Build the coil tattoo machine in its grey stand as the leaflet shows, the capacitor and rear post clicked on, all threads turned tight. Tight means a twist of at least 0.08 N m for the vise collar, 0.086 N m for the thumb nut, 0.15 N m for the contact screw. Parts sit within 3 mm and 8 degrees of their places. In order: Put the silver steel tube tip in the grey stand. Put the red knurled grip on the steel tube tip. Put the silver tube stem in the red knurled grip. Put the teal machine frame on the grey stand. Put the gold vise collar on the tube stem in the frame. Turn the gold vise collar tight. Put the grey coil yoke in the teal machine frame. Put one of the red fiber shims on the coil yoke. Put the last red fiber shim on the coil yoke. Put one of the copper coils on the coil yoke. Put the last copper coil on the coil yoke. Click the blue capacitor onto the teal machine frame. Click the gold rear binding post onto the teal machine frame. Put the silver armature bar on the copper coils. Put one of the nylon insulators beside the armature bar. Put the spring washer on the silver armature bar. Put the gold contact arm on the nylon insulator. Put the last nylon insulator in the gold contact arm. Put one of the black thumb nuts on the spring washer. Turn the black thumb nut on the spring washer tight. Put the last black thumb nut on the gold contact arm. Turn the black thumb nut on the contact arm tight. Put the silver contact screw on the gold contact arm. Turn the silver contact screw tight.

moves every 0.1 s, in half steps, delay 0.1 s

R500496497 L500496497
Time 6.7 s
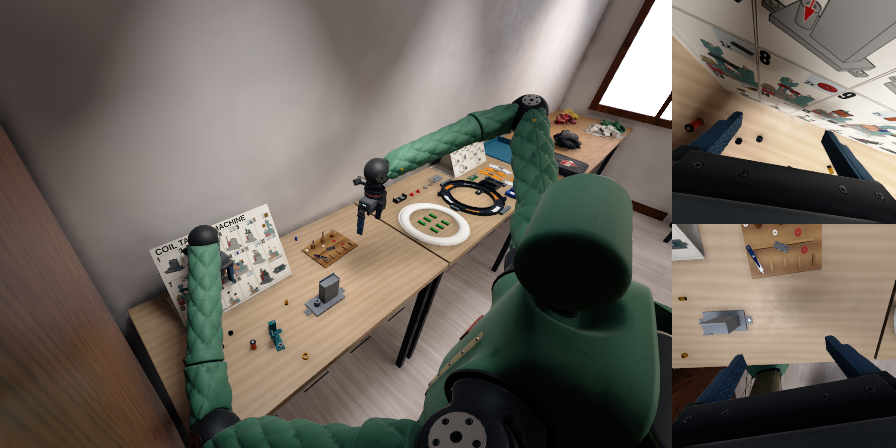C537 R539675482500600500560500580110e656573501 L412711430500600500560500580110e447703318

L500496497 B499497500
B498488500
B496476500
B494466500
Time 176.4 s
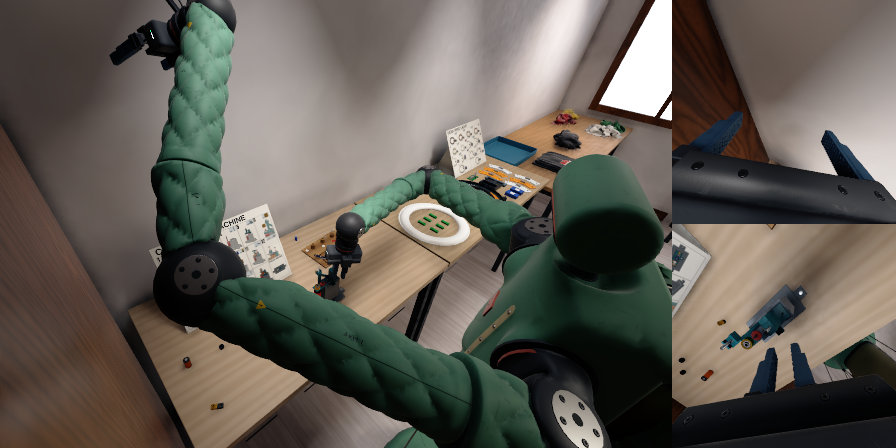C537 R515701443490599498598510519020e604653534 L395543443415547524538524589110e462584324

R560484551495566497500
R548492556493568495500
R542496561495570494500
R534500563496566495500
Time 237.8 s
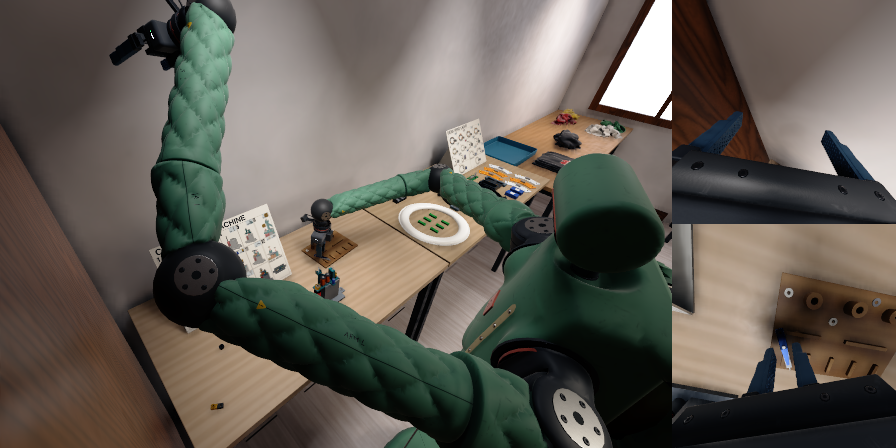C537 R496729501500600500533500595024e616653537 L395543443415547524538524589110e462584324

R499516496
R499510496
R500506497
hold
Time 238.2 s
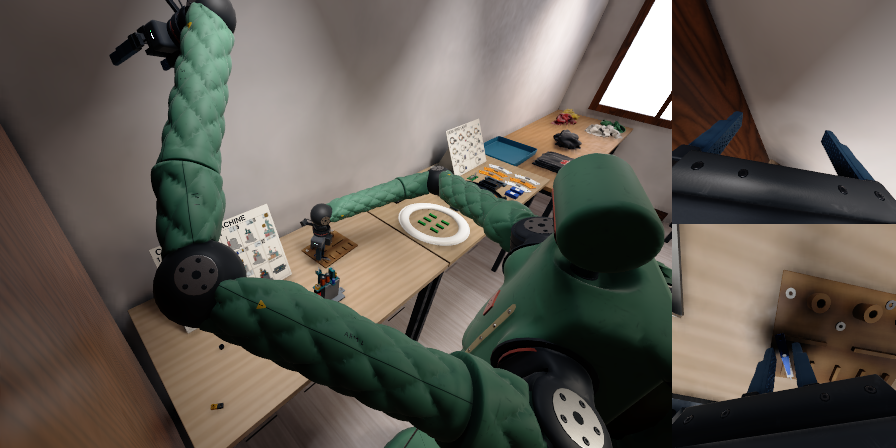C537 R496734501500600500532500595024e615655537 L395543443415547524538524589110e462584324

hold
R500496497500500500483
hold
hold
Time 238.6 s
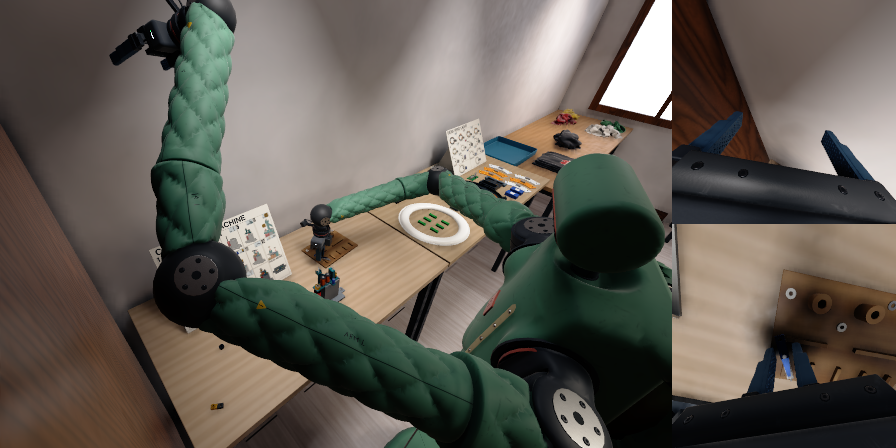C537 R496734501500600500532500595015e615655537 L395543443415547524538524589110e462584324

hold
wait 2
R503486497
R502470496
R502448490500506500500
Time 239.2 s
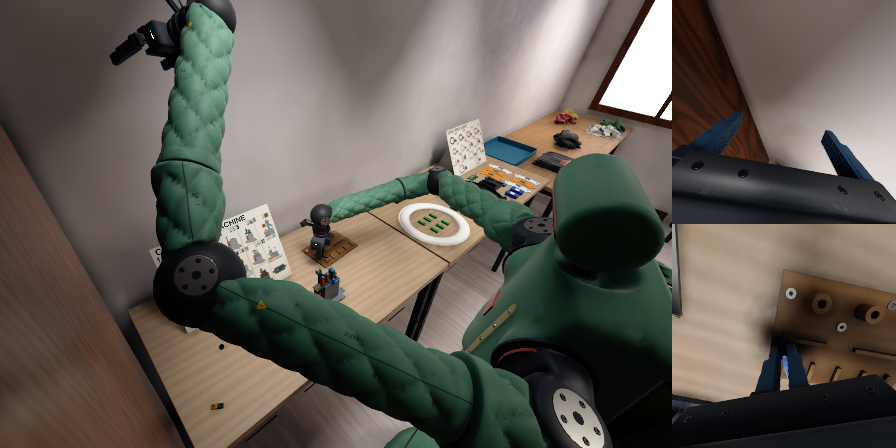C537 R496734501500600500532500595011e615655537 L394543443415547524538524589110e462584324

R503428482500516500500
R504416471500536500500e486474501
R507418461500554500500
R507420455500564500500
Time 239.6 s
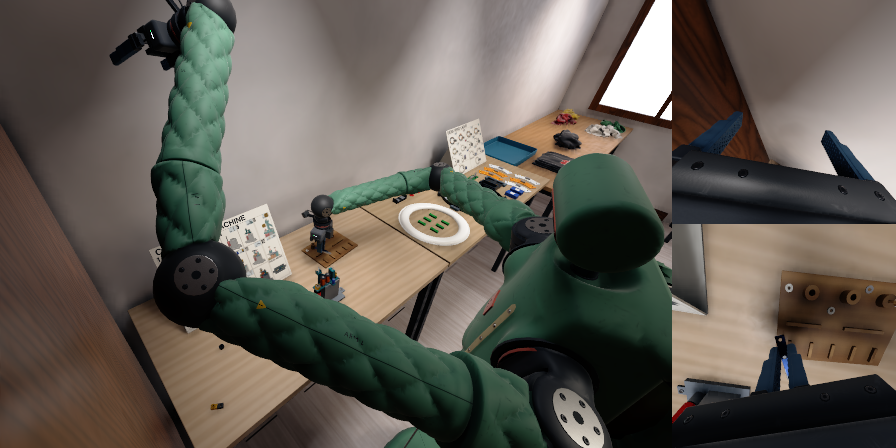C537 R497720497500600500545500589011e616650538 L395543443415547524538524589110e462584323

R508428450500566500500
R507438448500566500500
R509444448499568498500
R510450446499568498500
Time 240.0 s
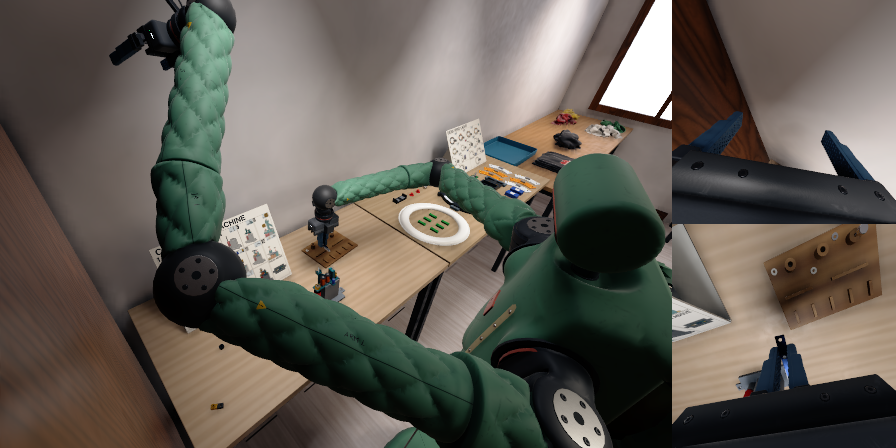C537 R498705487500600500583500556011e614646538 L395543443415547524538524589110e462584324

R509450441500570500500e469492494
R509456441500570500500e469490494
R510462440500568500500
R509466436500570500500
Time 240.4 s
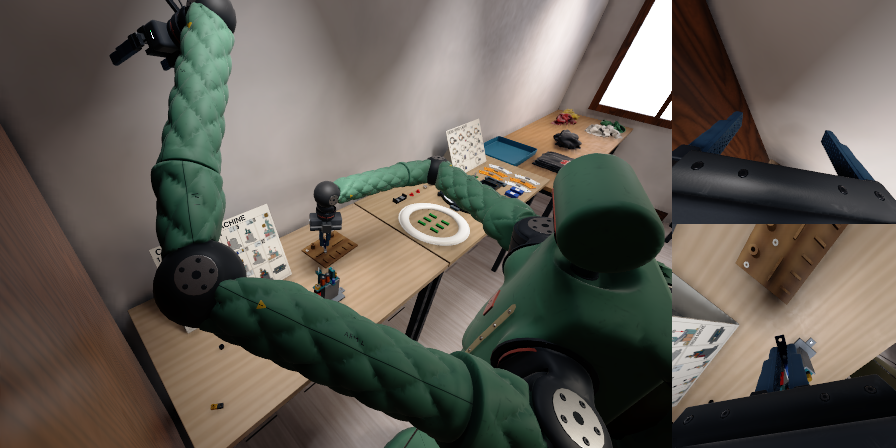C537 R500694474500600500600500501011e609643537 L395543443415547524538524589110e462584324

R510470433500570500500
R510476430500570500500
R511486429500568500500
R513502430500560500500
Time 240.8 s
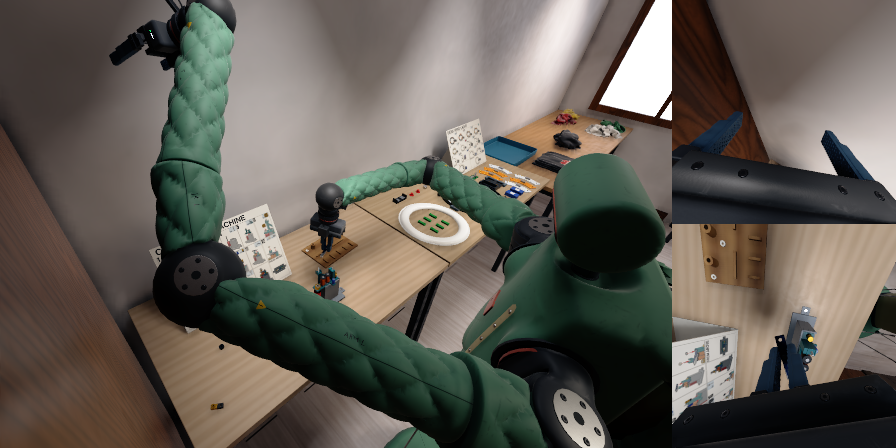C537 R502689461500600500590500456011e603643536 L395543443415547524538524589110e462584324

R511516437500550500500
R508528450500530500500
R505536468e482522491
R503530482e491518495
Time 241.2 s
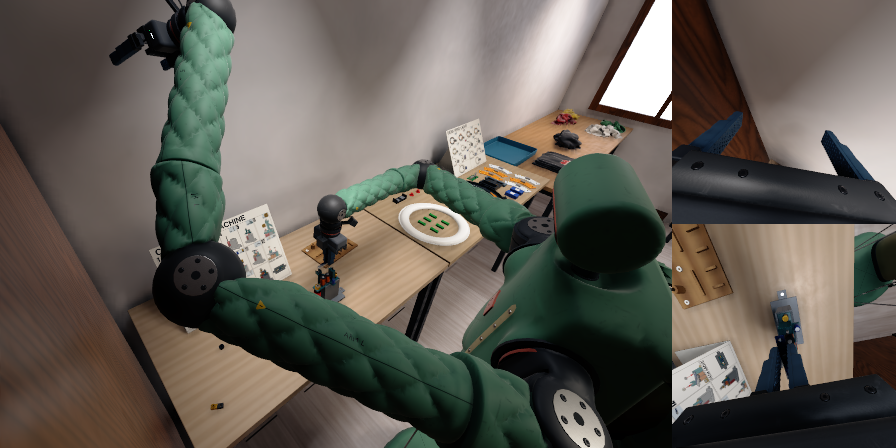C537 R504692448500600500568500427011e596647533 L395543443415547524538524589110e462584324

R502518493e495512497
R502510499
R502504499
hold
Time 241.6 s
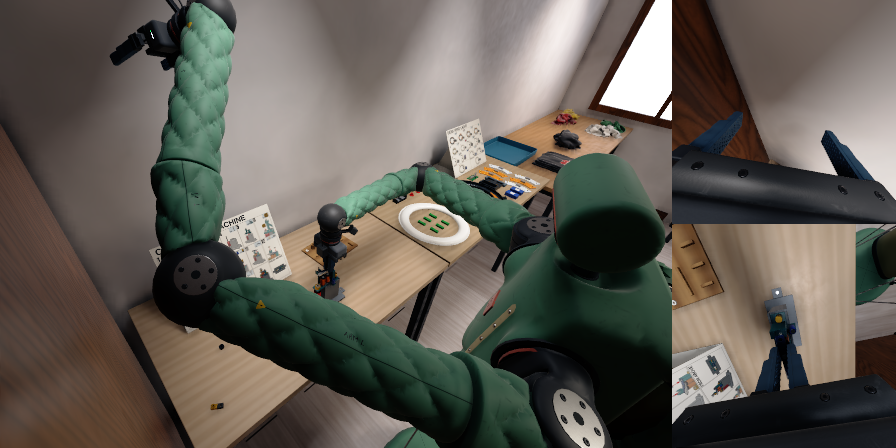C537 R504698447500600500568500427011e596649532 L395543443415547524538524589110e462584324

hold
hold
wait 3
R500498497
R500498497499500498500
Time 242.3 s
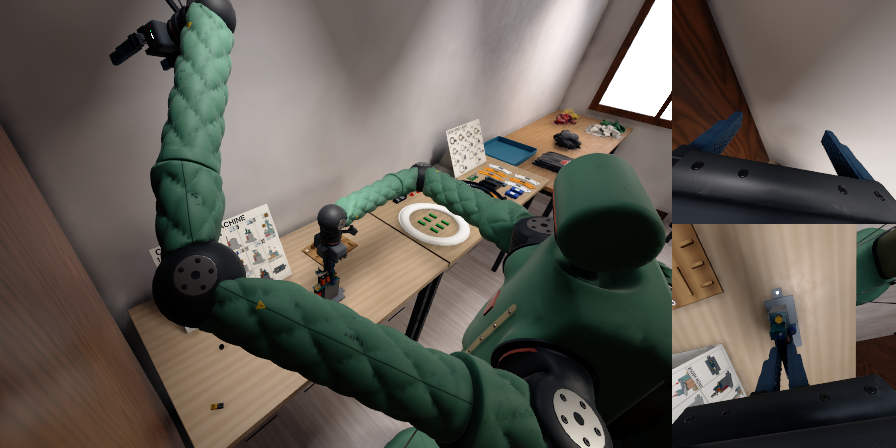C537 R504698447500600500568500427011e596649532 L395543443415547524538524589110e462584324

R500500497
hold
R502502496
R502504496
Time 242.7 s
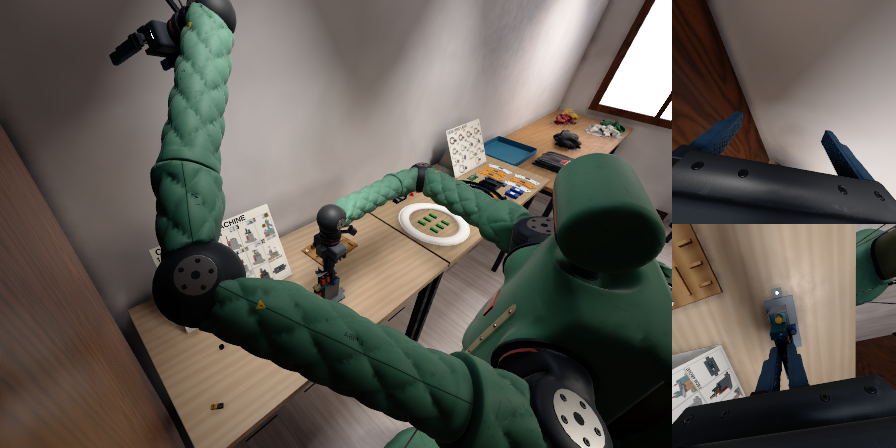C537 R504699447501600499568499427011e596649532 L395543443415547524538524589110e462584324

R500504497
R500506497
R500508497
R500508497
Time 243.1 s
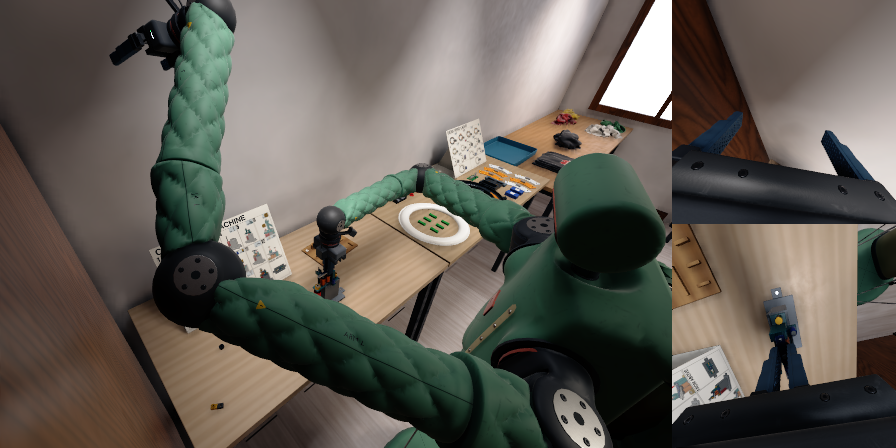C537 R504700447501600499568499427011e596650532 L395543443415547524538524589110e462584324

R503506497
R503504497
hold
R500498497
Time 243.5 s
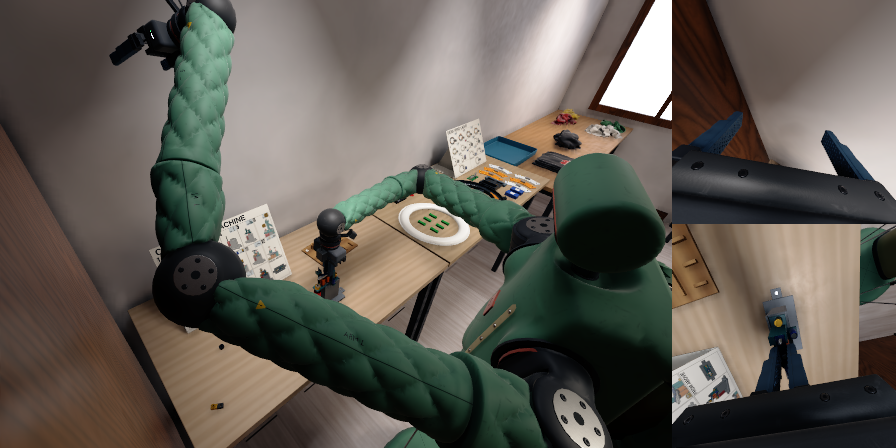C537 R504703447501600499568499427011e596651532 L395543443415547524538524589110e462584324

hold
R500496497500500500510
R500496497500500500504
hold
hold
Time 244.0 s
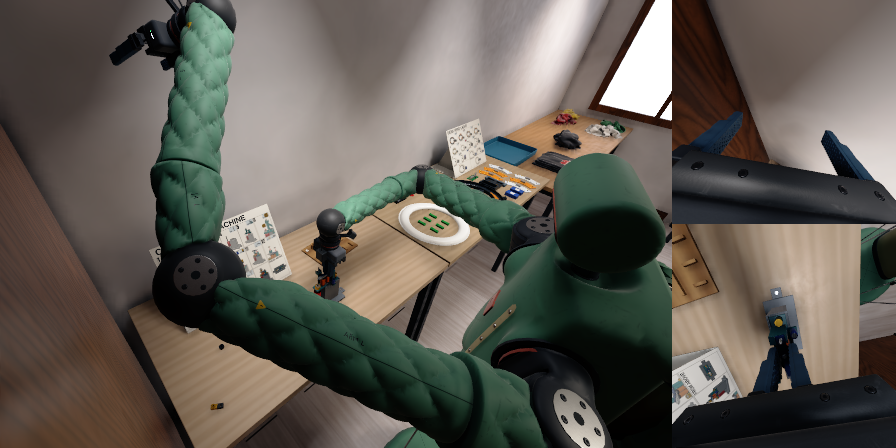C537 R504703447501600499568499427015e596651532 L395543443415547524538524589110e462584324

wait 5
R502492496
R502486496
R500476497
R498466501
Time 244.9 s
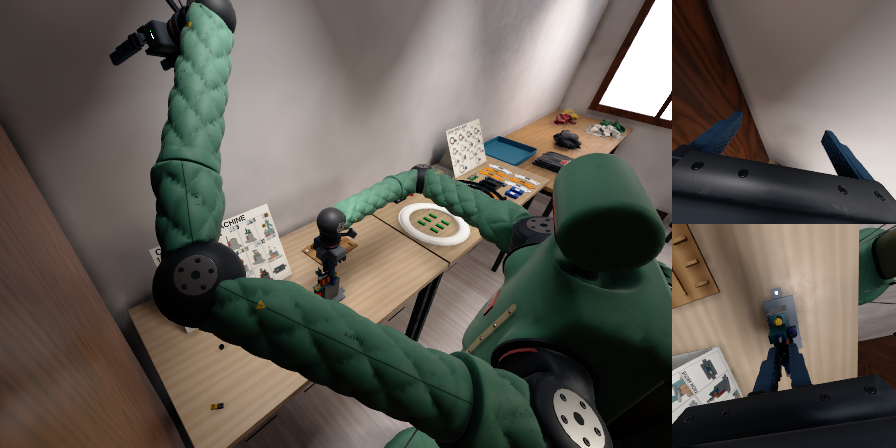C537 R504701447501600499568499427015e596651532 L395543443415547524538524589110e462584324

R492460525500504500500
R483464552500506500500
R473478581500510500500
R466496600501514502508
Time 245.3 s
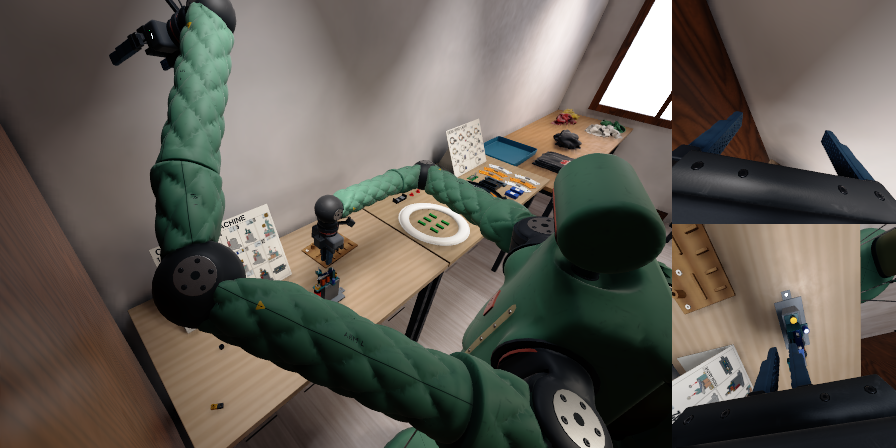C537 R501694455501600499566499425015e599647534 L395543443415547524538524589110e462584324

R464514604501518502500
R464524604501518502500e517504504
R464534602501518502500e510504502
R468542596503518500500e500518497
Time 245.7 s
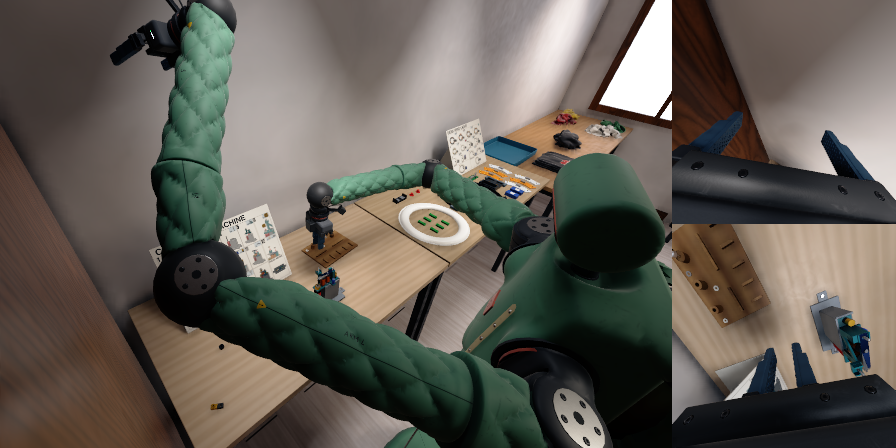C537 R493698479500600499555499417023e606647536 L395543443415547524538524589110e462584324

R468552593503516500500e496524495
R470562587501516502500e489524493
R472572582501516502500
R476578571501512502500
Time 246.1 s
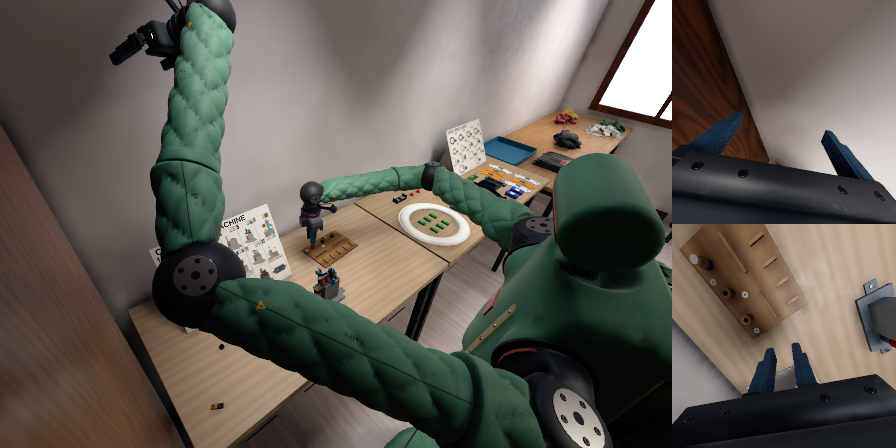C537 R485713502500600499543499410023e607651536 L395543443415547524538524589110e462584324

R482576554501508502500
R488568536501506502500
R493552516
R496536508
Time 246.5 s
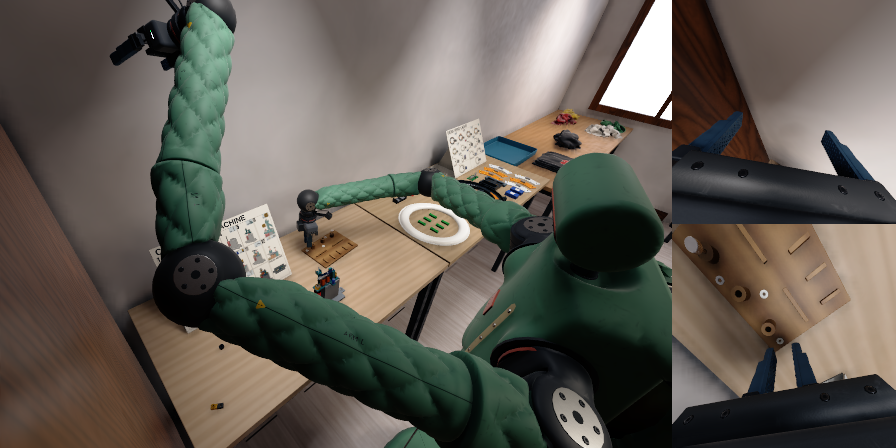C537 R482727511500600499539499408023e607656535 L395543443415547524538524589110e462584323

R500518503
R500508500
hold
hold
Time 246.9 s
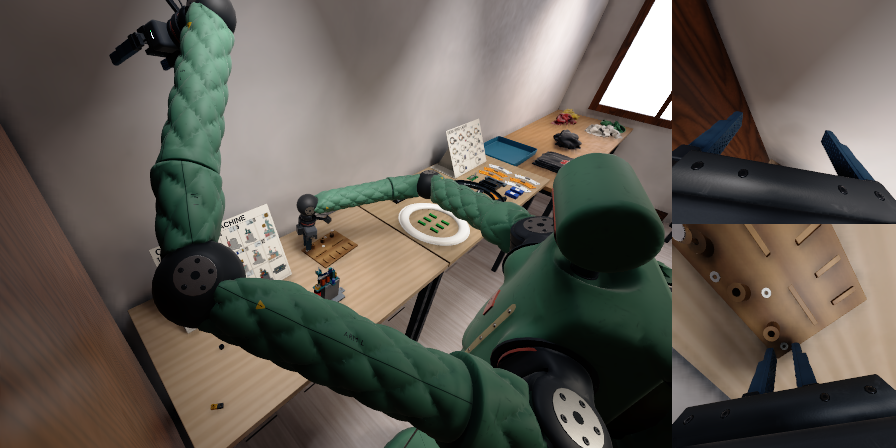C537 R482731512500600500539500408023e606658534 L395543443415547524538524589110e462584323

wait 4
R501496494
hold
R500496497
hold
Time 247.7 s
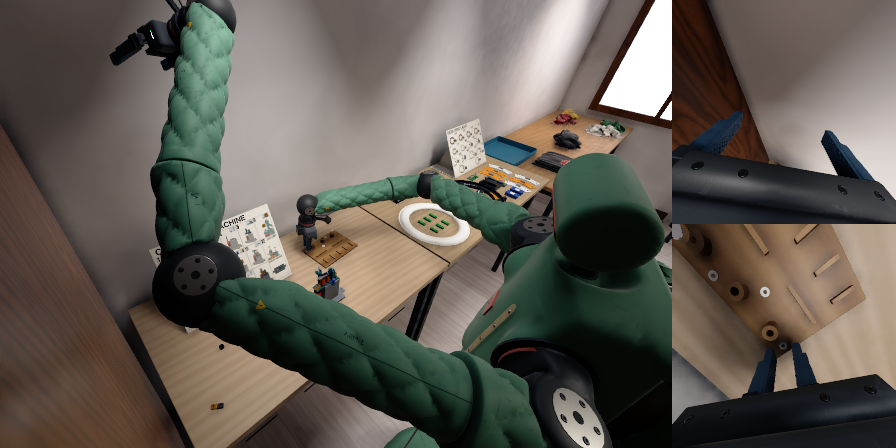C537 R482731512500600500539500408023e606658534 L395543443415547524538524589110e462584323

hold
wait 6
R502506499
R503516497
R503518497
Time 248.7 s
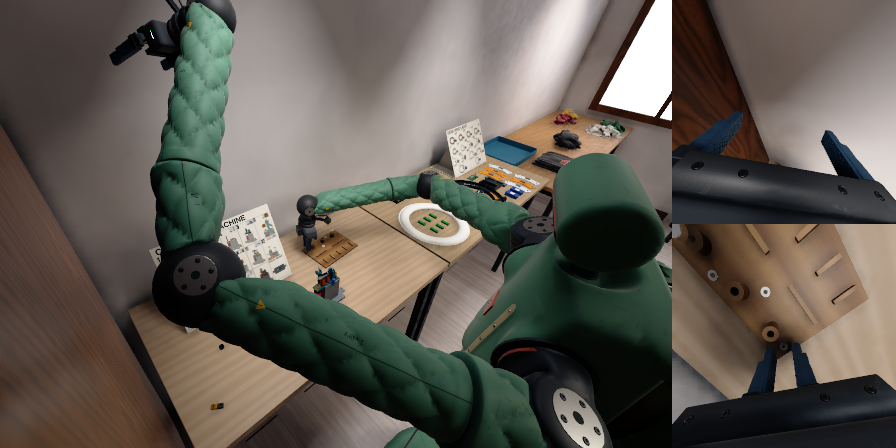C537 R482733512500600500539500408023e606658534 L395543443415547524538524589110e462584323

R500514497
R500510497
R502504499
R502500499
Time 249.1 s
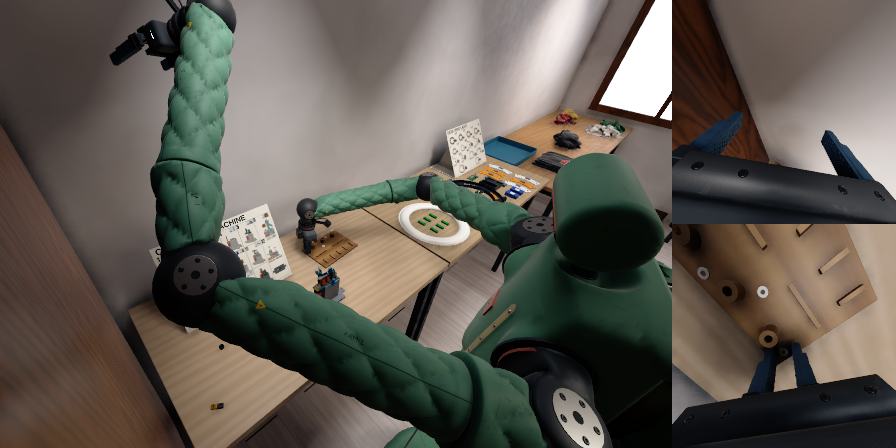C537 R482736512500600500539500408023e606660533 L395543443415547524538524589110e462584323

hold
R502496496502500499486
hold
hold
hold
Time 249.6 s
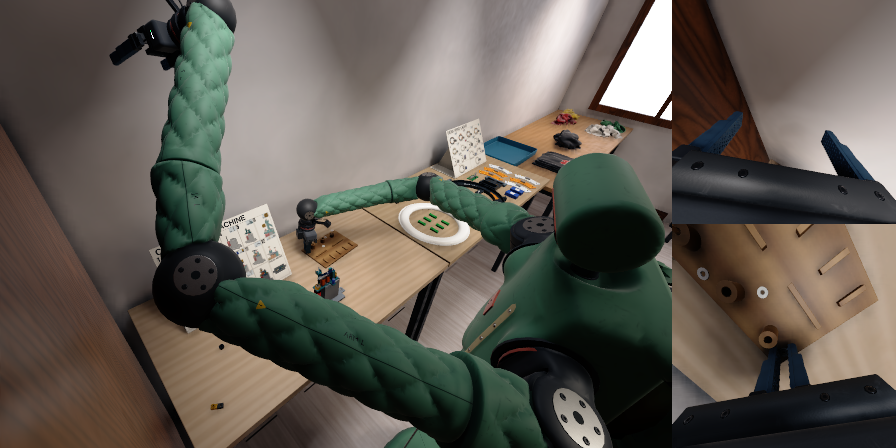C537 R482736512500600500539500408011e605660533 L395543443415547524538524589110e462584323

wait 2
R502486499
R500470497
R502450490500502500500
R505430481500506500500
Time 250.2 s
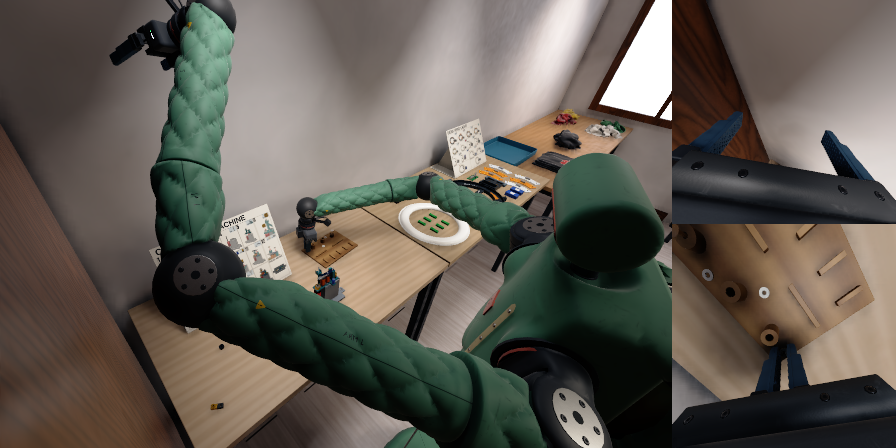C537 R482734512500600500539500408011e606659534 L395543443415547524538524589110e462584323

R508414465500518500500
R510410453500532500500e486474501
R512416441500540500500
R512422433500544500500
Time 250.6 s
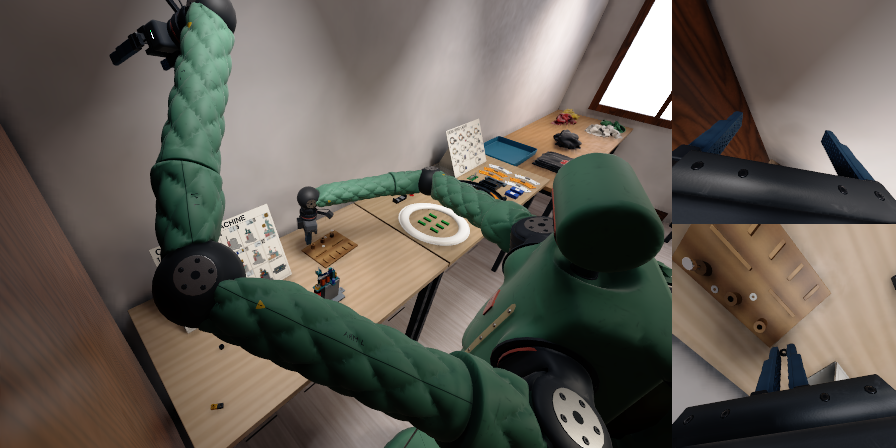C537 R484715504500600500522501402011e606652535 L395543443415547524538524589110e462584323

R514430426500546500500
R516440422499548498500
R518448415499550498500
R518452415500550500500
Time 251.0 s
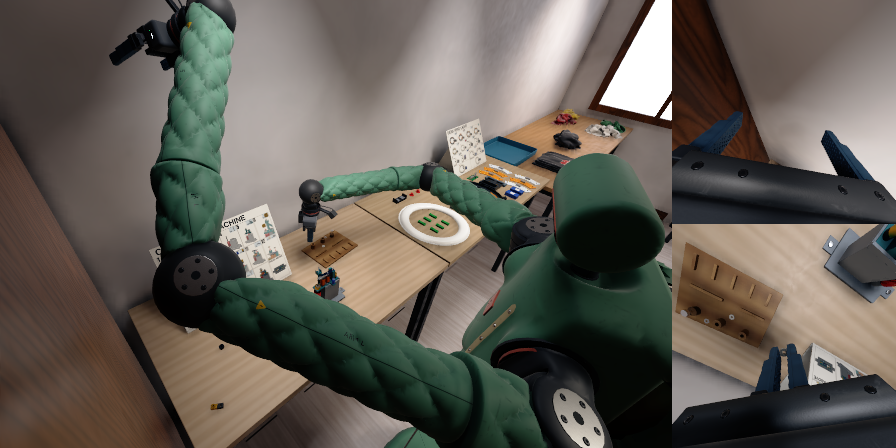C537 R487701488500600500485500401011e604649535 L395543443415547524538524589110e462584324

R518458415500550500500
R519464410500550500500
R521470405499548498500e457500486
R521474405499546498500
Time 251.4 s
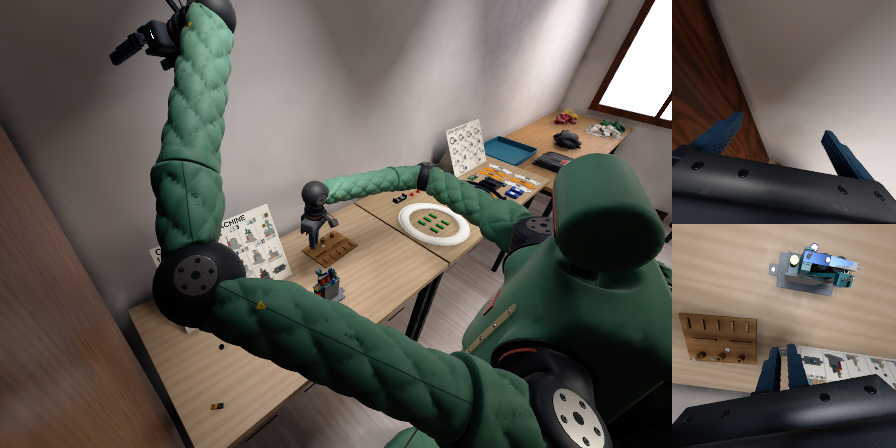C537 R490693471500600500454500411011e600649534 L395543443415547524538524589110e462584324

R520482408500542500500
R517492416500536500500
R514502432499520498500
R512508451499506498500
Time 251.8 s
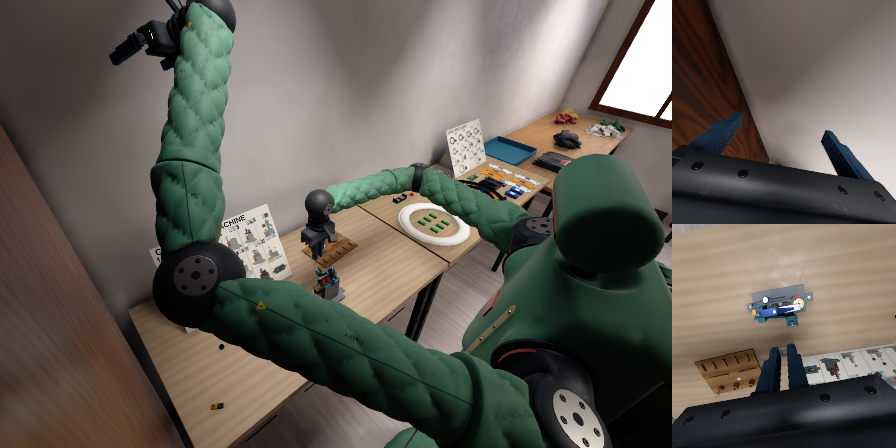C537 R495690452500600500428500430011e592649531 L395543443415547524538524589110e462584324

R507510474
R504508489
R502504496
R500500497
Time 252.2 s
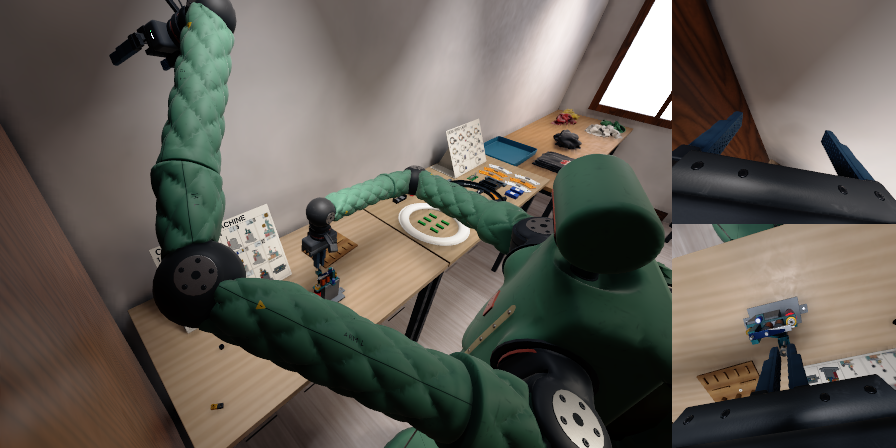C537 R496693446500600500426500432011e589652529 L395543443415547524538524589110e462584324

hold
hold
hold
hold
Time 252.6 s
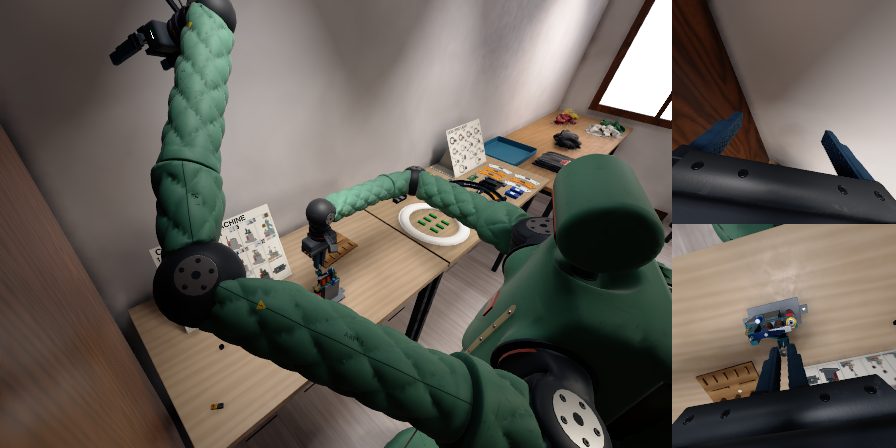C537 R496693446500600500426500432011e589652529 L395543443415547524538524589110e462584324

hold
hold
hold
R502498496
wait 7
R500498497
R502500496
R503500497
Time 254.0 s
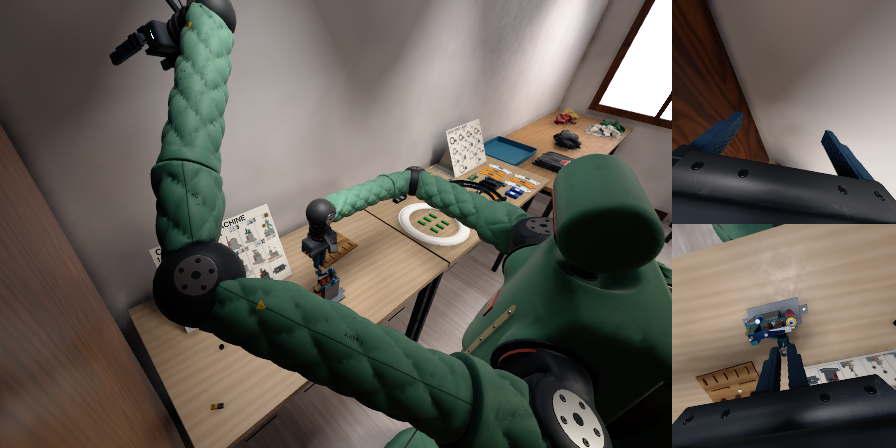C537 R496693446500600500426500432011e589652529 L395543443415547524538524589110e462584324

R502502499
R500504497
R502506496
R502506496
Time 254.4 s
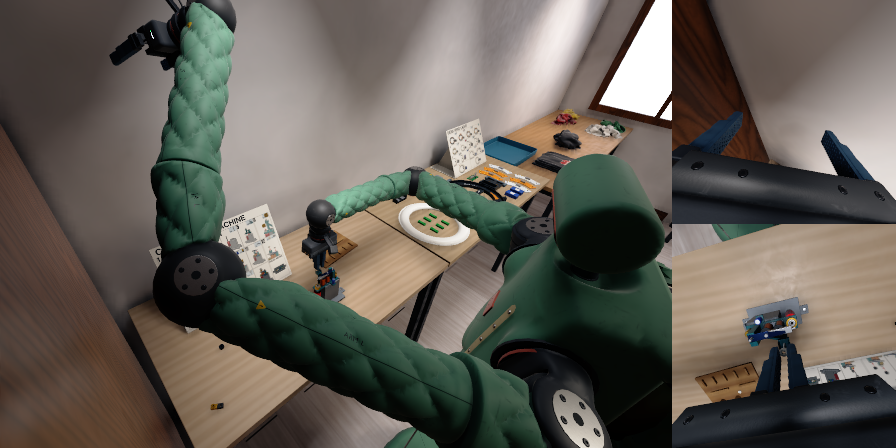C537 R496694446500600500426500432011e589652529 L395543443415547524538524589110e462584324

R500508497
R500508497
R502508496
R502508496
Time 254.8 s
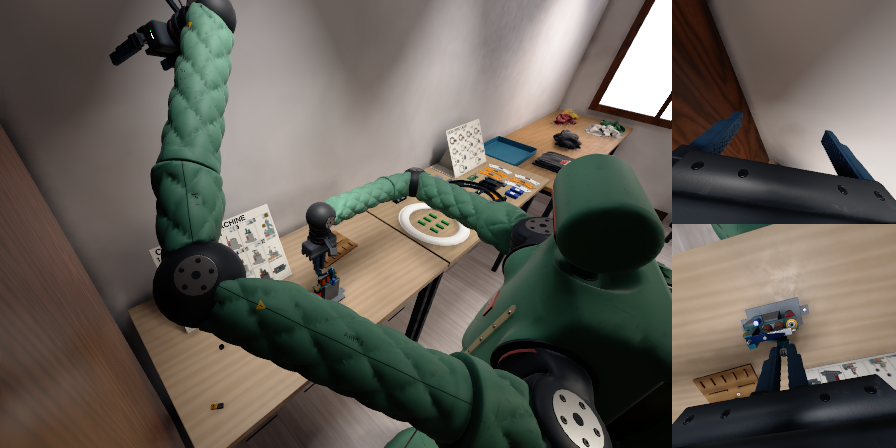C537 R496697446500600500426500432011e589653529 L395543443415547524538524589110e462584324

hold
hold
hold
R502498499500500500505
hold
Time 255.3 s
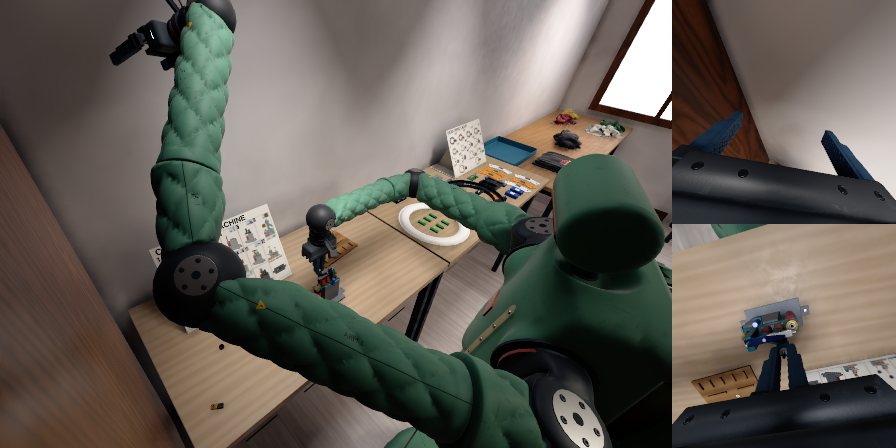C537 R496698445500600500426500432011e589654529 L395543443415547524538524589110e462584324

hold
hold
hold
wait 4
R502490496
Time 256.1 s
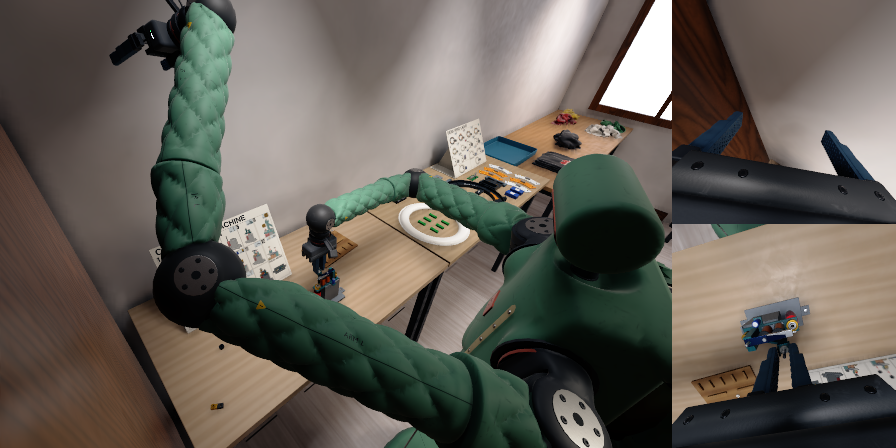C537 R496698446500600500426500432016e590654529 L395543443415547524538524589110e462584324

R502482496
R500472497
R500466503
R502470527501492502500
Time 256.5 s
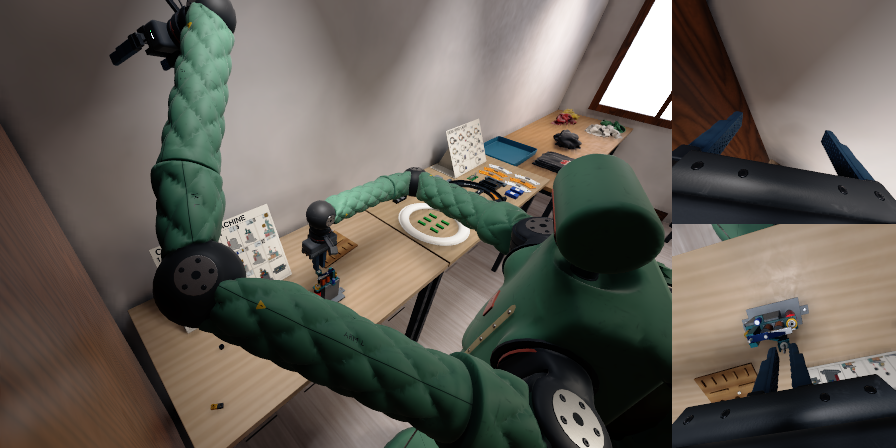C537 R496694446500600500426500432016e589653529 L395543443415547524538524589110e462584324

R504478559501482502500
R506488583500470500500
R507496600500460500500e556488521
R507504603500454500500e555486520
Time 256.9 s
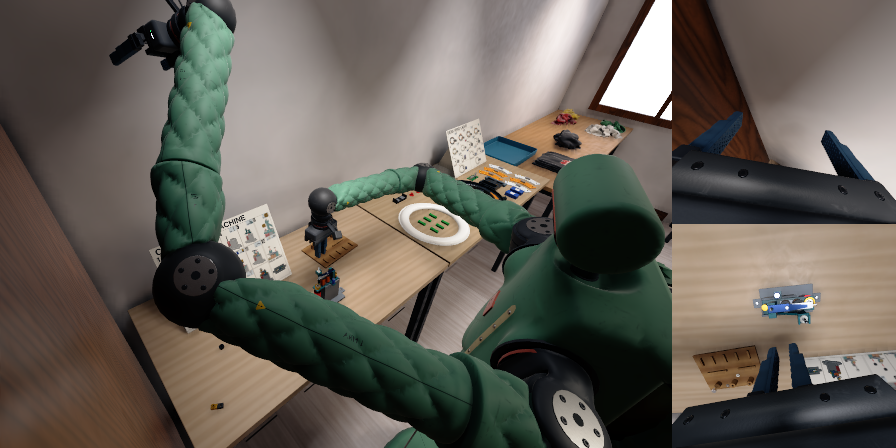C537 R497691460500600500439500421016e597650533 L395543443415547524538524589110e462584324

R506510601500452500507
R506514599500450500500
R505516594503450500500
R505520597503448500500
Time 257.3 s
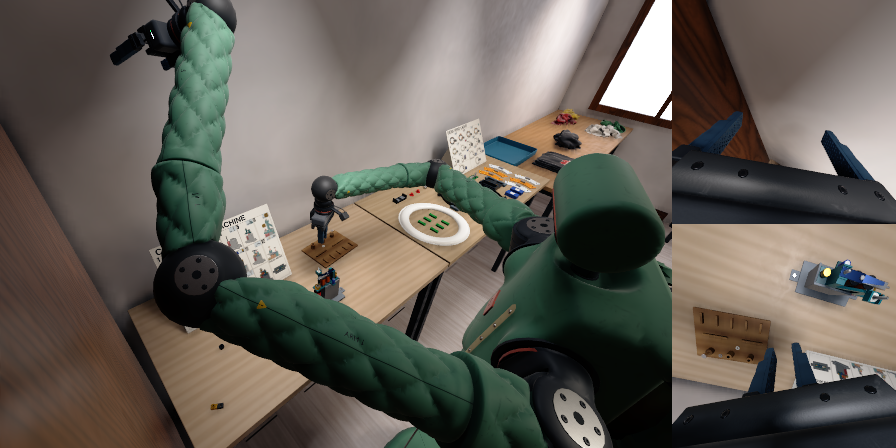C537 R498694483500600499472499404023e610647537 L395543443415547524538524589110e462584324

R507526597500448500500
R508530595500450500500
R506534596501450502500
R506540593501452502500
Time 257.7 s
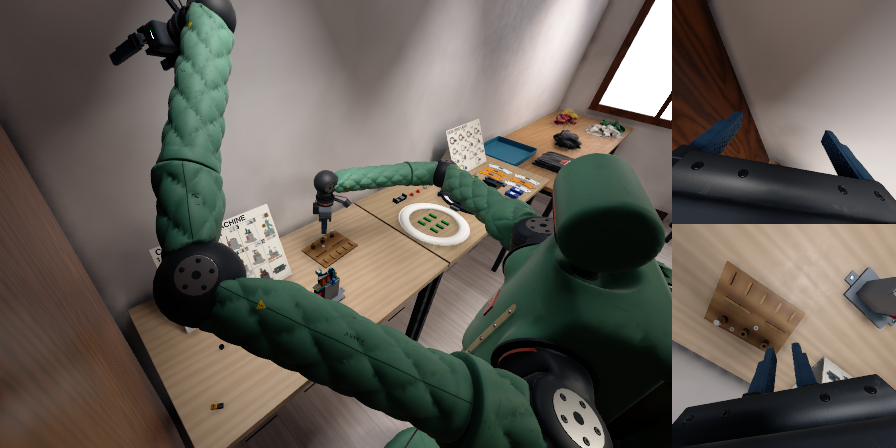C537 R499700505500600500511500401023e620647539 L395543443415547524538524589110e462584324

R507546587500454500500e507510499
R504554584501456502500e502510499
R503560580501460502500
R505564563503470500500
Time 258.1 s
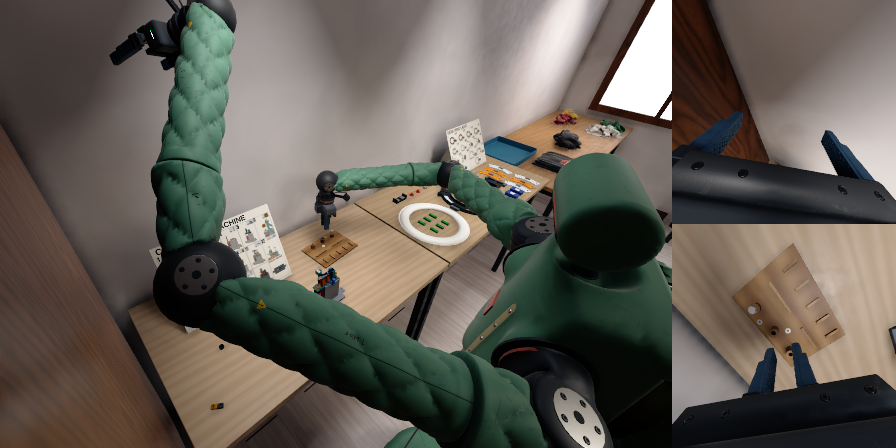C537 R500712525500600500544500410023e626648540 L395543443415547524538524589110e462584323

R505566550503482500500
R503558532501492502500
R501546517
R502530506
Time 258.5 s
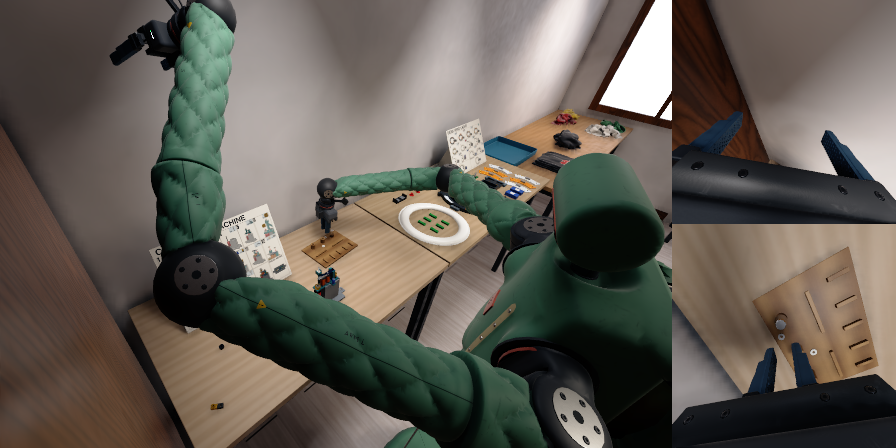C537 R500727536500600500555500416023e627652539 L395543443415547524538524589110e462584323

R503518500
R500508497500500500500
R500504497
hold
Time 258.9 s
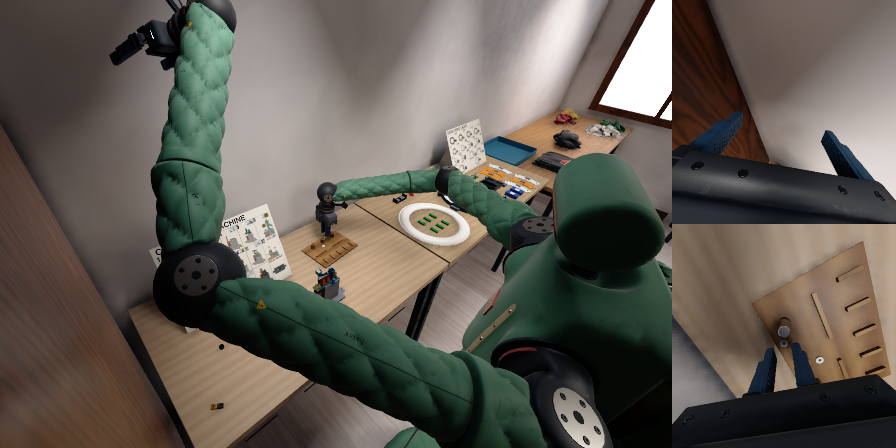C537 R500731536500600500554500416023e626654539 L395543443415547524538524589110e462584323

hold
hold
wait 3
R502506496
R502516496
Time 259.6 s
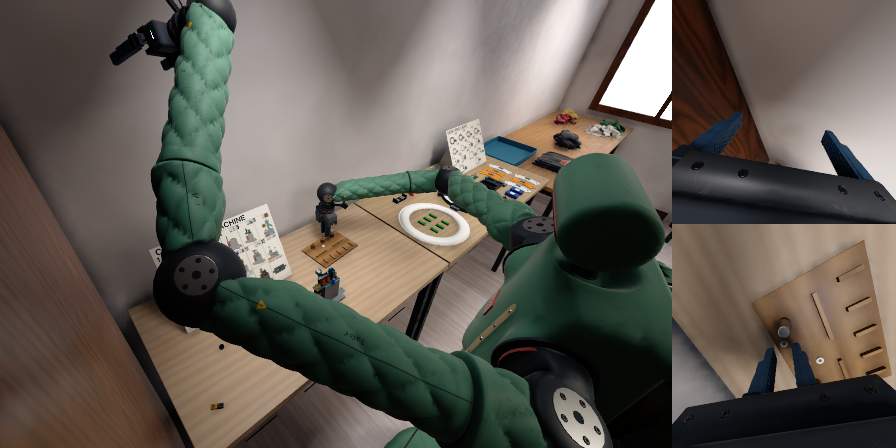C537 R500731536500600500554500416023e626655539 L395543443415547524538524589110e462584323

R500518497
R500512497
R500508497
R500504497
